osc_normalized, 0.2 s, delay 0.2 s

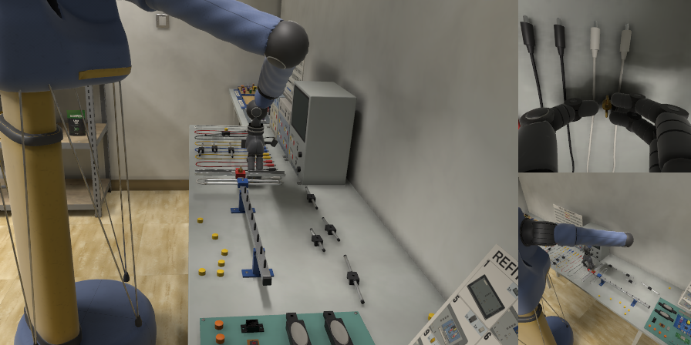R 514 -404 13, -2 0 -100, -56 -83 1, 16, tips 0 -20 158, 15 18 160, -15 18 160. Base. Camera -588 -1599 676, 64 67 -37, 74 -67 6

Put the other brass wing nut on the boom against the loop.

[0.002, 0.001, -0.031, 0.000, 0.000, 0.000, 0.78, 0.000, 0.000, 0.000, 0.000, 0.000, 0.000, 0.000, 0.000, 0.000, 0.000, 0.000, 0.000]
